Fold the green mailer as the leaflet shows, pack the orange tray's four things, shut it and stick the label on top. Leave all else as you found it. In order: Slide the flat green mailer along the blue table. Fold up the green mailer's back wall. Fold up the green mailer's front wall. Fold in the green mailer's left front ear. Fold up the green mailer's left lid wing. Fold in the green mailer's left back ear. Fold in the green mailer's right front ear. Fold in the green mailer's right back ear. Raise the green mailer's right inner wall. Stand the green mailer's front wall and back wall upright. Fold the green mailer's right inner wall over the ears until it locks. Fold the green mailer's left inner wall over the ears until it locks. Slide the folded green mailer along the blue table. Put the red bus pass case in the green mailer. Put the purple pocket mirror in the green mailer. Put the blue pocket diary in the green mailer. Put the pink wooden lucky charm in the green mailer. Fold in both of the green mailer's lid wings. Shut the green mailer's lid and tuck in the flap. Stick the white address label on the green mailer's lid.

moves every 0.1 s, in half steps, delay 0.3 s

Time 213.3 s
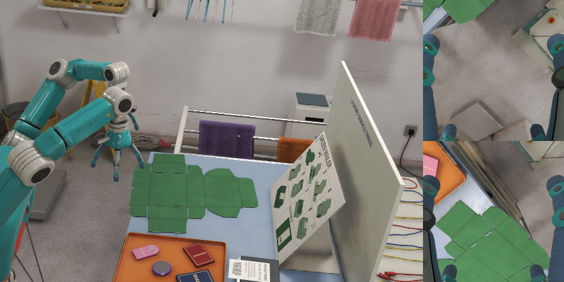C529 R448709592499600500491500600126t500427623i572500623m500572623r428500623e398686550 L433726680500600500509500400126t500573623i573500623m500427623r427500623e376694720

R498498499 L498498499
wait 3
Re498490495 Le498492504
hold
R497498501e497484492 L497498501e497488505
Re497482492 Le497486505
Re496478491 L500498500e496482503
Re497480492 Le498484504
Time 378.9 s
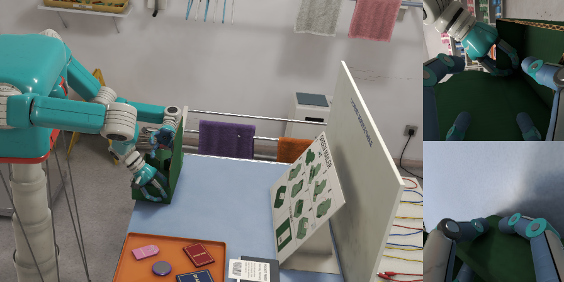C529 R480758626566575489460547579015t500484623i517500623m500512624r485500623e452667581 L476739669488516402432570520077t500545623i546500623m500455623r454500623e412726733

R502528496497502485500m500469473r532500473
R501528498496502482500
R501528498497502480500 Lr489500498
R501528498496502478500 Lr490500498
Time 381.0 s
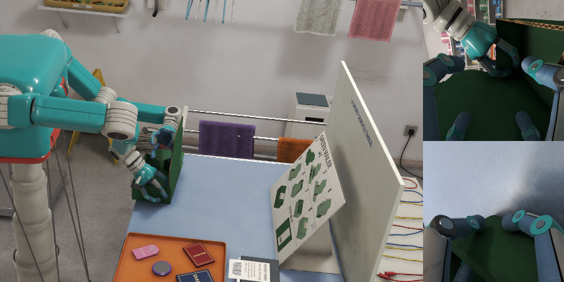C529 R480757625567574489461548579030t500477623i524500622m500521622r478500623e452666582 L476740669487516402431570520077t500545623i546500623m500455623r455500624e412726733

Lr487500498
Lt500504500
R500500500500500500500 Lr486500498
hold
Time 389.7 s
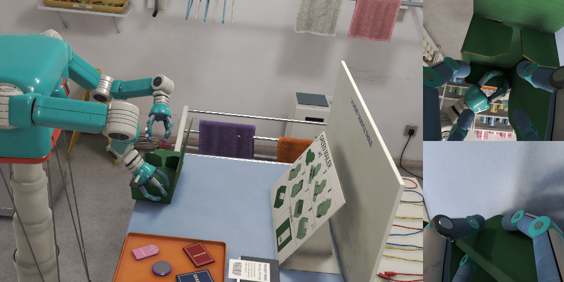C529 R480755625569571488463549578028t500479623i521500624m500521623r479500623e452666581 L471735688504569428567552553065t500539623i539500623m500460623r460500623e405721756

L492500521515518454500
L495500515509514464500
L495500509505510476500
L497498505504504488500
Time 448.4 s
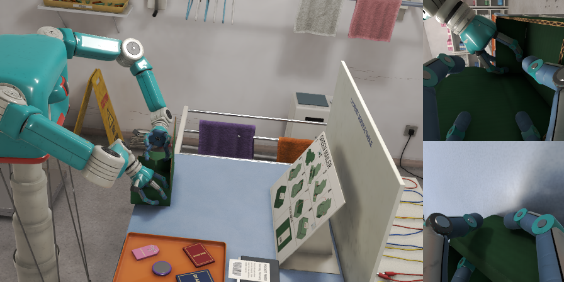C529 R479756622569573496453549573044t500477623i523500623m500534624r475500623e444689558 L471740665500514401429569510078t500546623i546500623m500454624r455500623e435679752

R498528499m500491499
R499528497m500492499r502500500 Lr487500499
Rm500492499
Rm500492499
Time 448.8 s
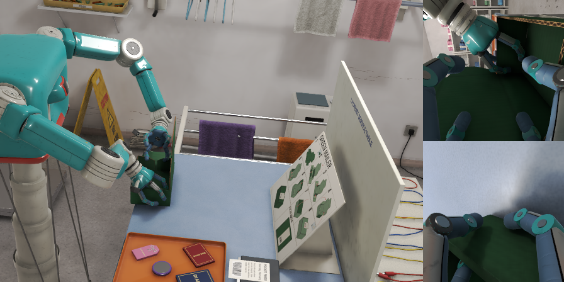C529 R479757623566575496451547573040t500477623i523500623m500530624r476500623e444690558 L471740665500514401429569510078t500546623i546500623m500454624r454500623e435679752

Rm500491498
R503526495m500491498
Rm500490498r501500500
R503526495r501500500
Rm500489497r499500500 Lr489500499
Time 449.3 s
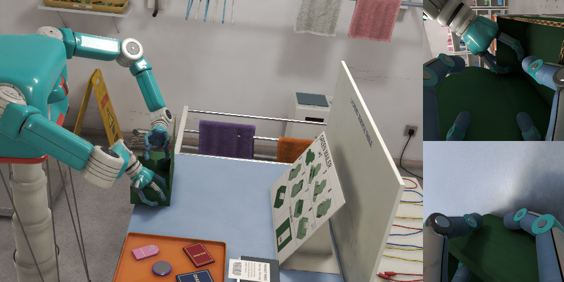C529 R479758623565576497450546573037t500477623i523500623m500527624r477500623e444690557 L471740665500514401429569510078t500546623i546500623m500454624r453500624e435679752

hold
Rt500502500i498500500m500491497r503500500 Lr489500498
Rt500504500i495500500m500495498r505500500 Lr490500498
Rt500504500m500496499
Rt500504500i495500500m500497499r501500500
Rt500504500i495500500
Rt500504500i495500500r500500499
Rt500505500i500500499
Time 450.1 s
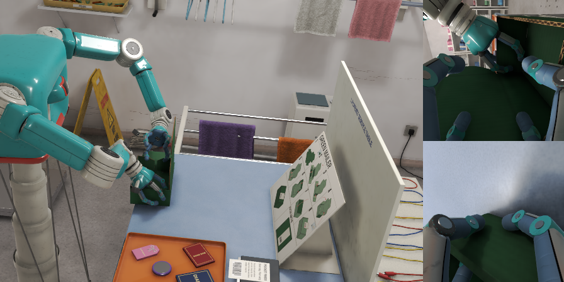C529 R479758623565576497450546573033t500481623i519500623m500527624r478500624e444690557 L471740665500514401429569510078t500546623i546500623m500454624r454500623e435679752

Rt500503498i494500497m500491497r507500497
Rt500516491i475500485m500472486r526500486
Rt500526481i462500470m500458471r540500471
Rt500530476i459500461m500453462r544500462
Rt500527478i461500463m500460467r541500464
R501526498t500525479i462500464m500468473r536500467
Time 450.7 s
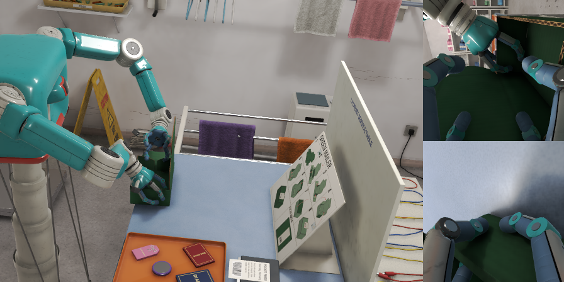C529 R479758623565576497450546573026t500485622i516500622m500525623r480500623e444689557 L471740665500514401429569510078t500546623i546500623m500454624r454500623e435679752

hold
R502526496
hold
R502528496
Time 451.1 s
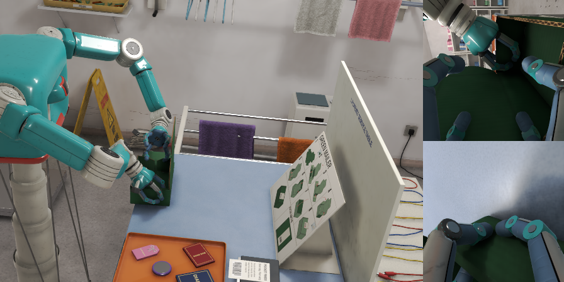C529 R479758622565576497450546573010t500489620i512500621m500513619r486500620e444689557 L471740665500514401429569510078t500546623i546500623m500454624r455500623e435679752

hold
R502528496498502486500
hold
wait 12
R502530496
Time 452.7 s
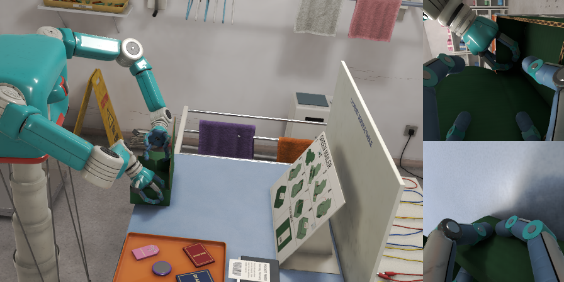C529 R479758622565576497450546573010t500489620i512500621m500513619r486500620e444689557 L471740665500514401429569510078t500546623i546500623m500454624r454500623e435679752

R502532496
R503534495
hold
R501536494
R501538494
hold
R501540494
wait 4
Lt500510500
hold
hold
Lt500509499
Rt500522483i466500470m500472478r533500473
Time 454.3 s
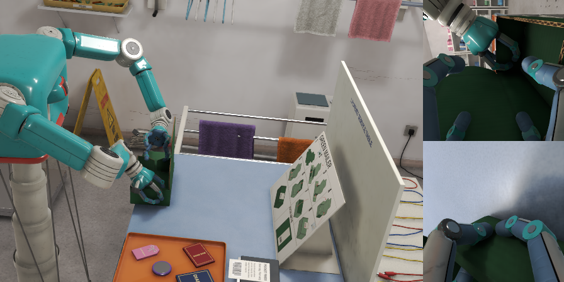C529 R479758622565576497450546574010t500489620i512500621m500513619r486500620e444689557 L471740665500514401429569510078t500546623i546500623m500454624r454500623e435679752

Rt500517489i471500479m500478486r527500481
Rt500511494i479500487m500486493r519500489
Rt500507497i485500492m500493497r513500494
Rt500505498i489500494m500496499r509500496
Rt500503498i491500496m500499500r506500497
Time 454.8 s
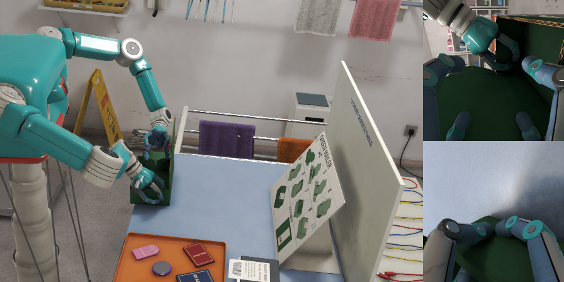C529 R479758622565576497450546574011t500489621i512500621m500513619r486500621e444690557 L471740665500514401429569510078t500546624i546500623m500454624r454500623e435679752

Rt500503499i493500497m500500501r505500498
Rt500502499i494500497m500501501r504500498
R504540493t500501500i495500498m500502501r503500499 Lt500510499
Ri496500498m500503501r502500499
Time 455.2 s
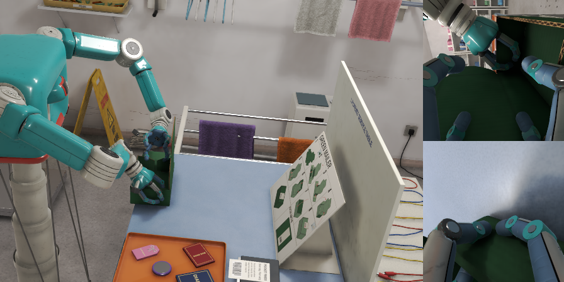C529 R479758622564576497450546574012t500487621i513500622m500513619r486500621e444690557 L471740665500514401429569510078t500546624i546500623m500454624r454500623e435679752

R502540492 Lt500510498
Rt500501499r502500499
R503540490i497500499m500502501
Lt500510499
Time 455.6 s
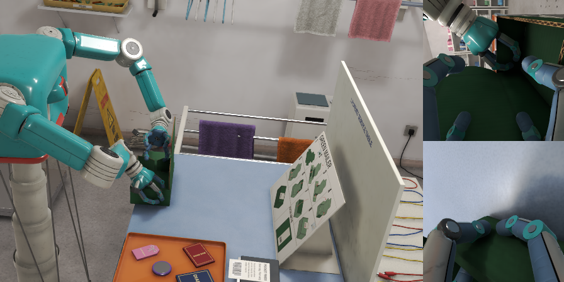C529 R478758622564576496450546574015t500487622i513500622m500515620r485500621e444690557 L471740665500514401429569510078t500546623i546500623m500454624r454500623e435679752

Rr502500500 Lr490500499
hold
Rt500501500
hold
Rr502500499
hold
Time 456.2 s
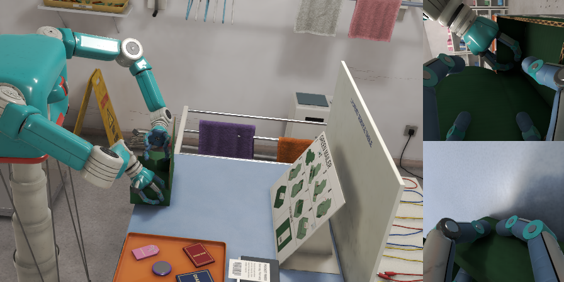C529 R478758622564577496450545574017t500487622i513500622m500517621r484500622e444689557 L471739665499514401429569510077t500546623i546500623m500454624r454500623e435679752

hold
Lt500511500
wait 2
Rm500501500
Lr491500499
R505536491498502486500
R504530493499502488500 Lt500509499
R503522495498502490500i498500499
R504514497499500493500
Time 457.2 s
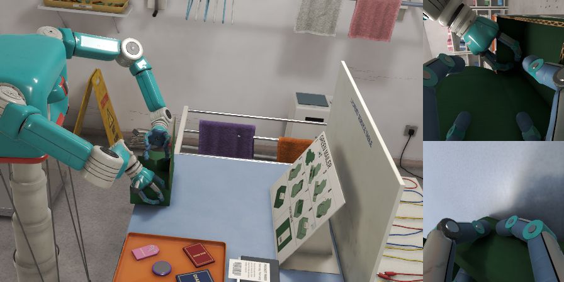C529 R478758622563577496450545574018t500487622i512500622m500518621r484500622e444689557 L471739665499514401428569510078t500547623i546500623m500454624r454500623e435679752

R505506498500500496500
R504500500501502498500
R505496503500504500500
R504494502500506500500 Lr489500499
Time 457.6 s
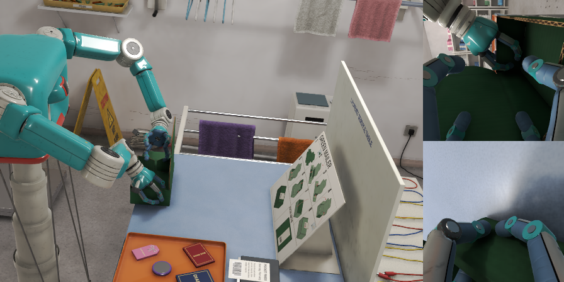C529 R478758622562579496449544574017t500487622i512500622m500518621r484500622e444689557 L471740665499514401428569510078t500546623i546500623m500454624r455500623e435679752

R504496502501506498500
R504498502501506498500t500499500r501500500 Lt500509500
R502498501500504496500 Lr488500499
R502500501
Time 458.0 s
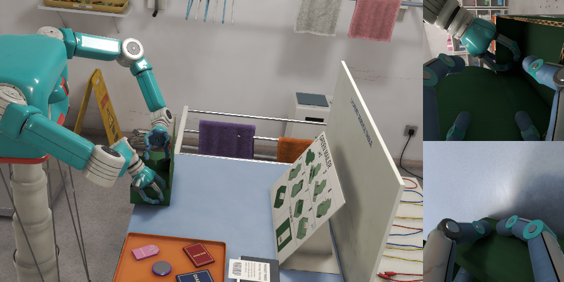C529 R479758622561579494451543575017t500487622i513500622m500518621r484500622e445689558 L471740665499514401428569510078t500546623i546500623m500454624r456500623e435679752

R503502499499502493500r502500499 Lt500508499
R503504499499502493500t500501500
R501506498499502493500 Lt500507499r487500498
R502512496
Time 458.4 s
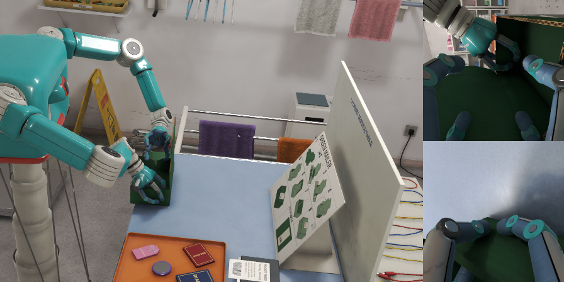C529 R479758622563578493453545576018t500486622i514500622m500518621r485500622e444690559 L471740665500514401428569510079t500547624i546500623m500454624r455500624e435679752

R500516496499502493500
R501520494497502492500 Lt500508499
R501524494498502490500
R500528491
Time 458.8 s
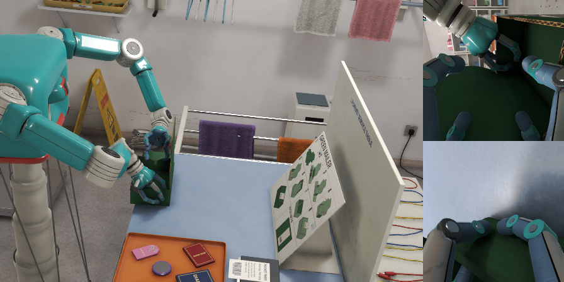C529 R479758622564576493454545576018t500487622i514500622m500518621r484500622e444690559 L471740665500514401429569510078t500546623i546500623m500454624r455500623e435679752

R500532491497502487500 Lr487500498
R501536489 Lr486500498
R501540489497502485500
R501540489
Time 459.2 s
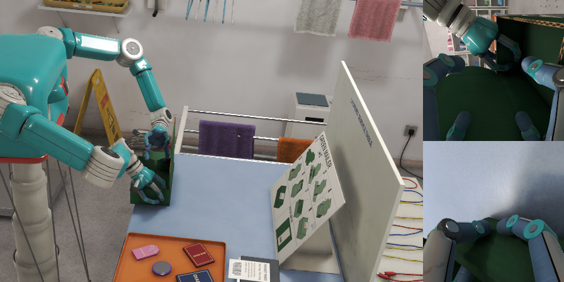C529 R479758622564576493454546576018t500487622i514500622m500518621r484500622e444690558 L471740666500514401429569510077t500545623i546500623m500454624r455500623e435679752

R501540489
R502540487497502483500 Lt500509499
hold
hold
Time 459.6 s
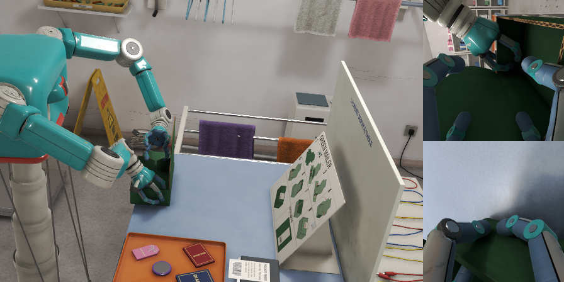C529 R479758622564577492454546576018t500487622i513500622m500518621r484500622e444691559 L471740666500514401429570510077t500545623i546500623m500454624r455500623e435679752

hold
R501536489t500503498i493500497m500495498r506500497
R501532489498500486500t500506497i489500495m500491496r510500495
R502526492499500488500t500502499i497500498m500498499r504500498
R501516494500498491500t500498501i502500500m500504501r499500500
R502508496500498496500t500496501i503500500m500506502r498500500
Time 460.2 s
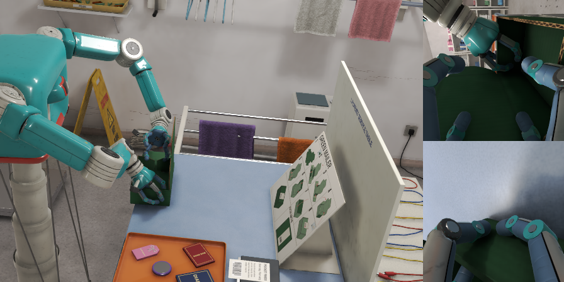C529 R479758622563577493454545576014t500488621i513500622m500515620r484500622e444691559 L471740665500514401429570510077t500545623i546500623m500454624r455500623e435679752

R503500499499498497500t500495500i504500500m500507501r496500500
R503496499501496498500t500495500i505500501m500507501r495500500 Lt500509499
R502492501t500486501i517500501m500514501r485500501
R499490502501498498500t500478501i524500501m500522502r474500501
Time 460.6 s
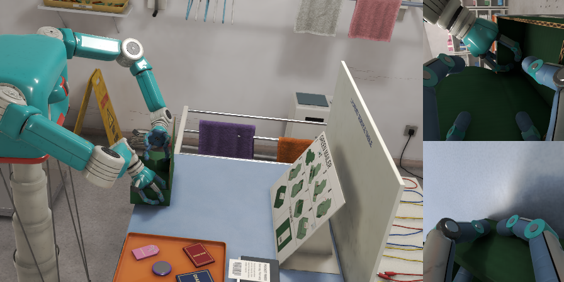C529 R479758622561579493452544576021t500485622i515500622m500519621r483500621e444690558 L471740665499514401429569510078t500546623i546500623m500454624r455500623e435679753

R497488501500500500500m500518502r479500501
R488478501t500488500i513500500m500510500r489500500
R481466502t500495500m500502500r498500500e506478496
R477458502i502500500 Lt500509500
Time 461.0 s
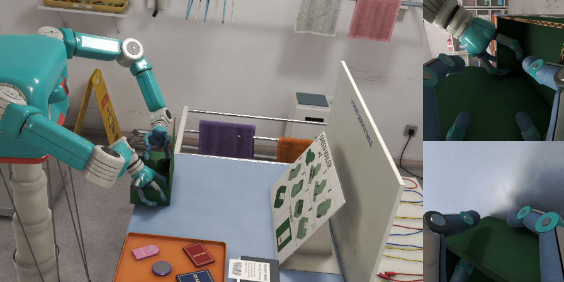C529 R478756622562579494451544575058t500465623i534500623m500537623r463500623e445689558 L471740665500514401429569510078t500546623i546500623m500454624r455500623e435679753

R475454501500498504500 L496520504
R474452503502494514500 L493512505r486500498
R478454507502492523500 L493504505t500500501i496500500m500504500r497500500
R484464519502490535500 L490492506t500496500i495500500m500505500r503500500
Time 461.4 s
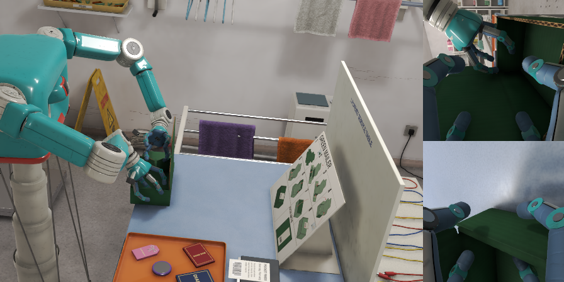C529 R473748622561579494450543575065t500461623i539500623m500539623r460500623e446684556 L471740665500514401428569510079t500547623i546500623m500454624r455500623e435679753

R493474532502492546500 L487478509t500495500
R503490547502494550500 L480464521t500496499i496500499m500504499r505500500
R511504557502496550500 L476462539t500495500i498500500m500502500r505500500
R514516556501500547500 L468468562t500495500r505500500
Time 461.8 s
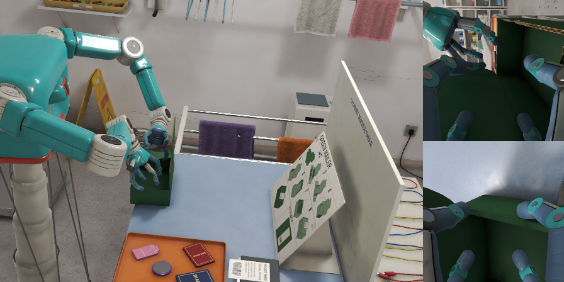C529 R469741626540592499437529572065t500460623i539500623m500539623r461500623e447677556 L469738666499514401428568510074t500546624i542500623m500458624r454500623e434677755

R512526551502500541500 L464470576t500493499i490500498m500511498r510500499
R505544534502500528500 L462472584t500479494i469500490m500531490r530500491
R503560517500500513500 L461474586t500499500i501500500m500499500r500500501
R500566504 L462474584t500504501r493500501
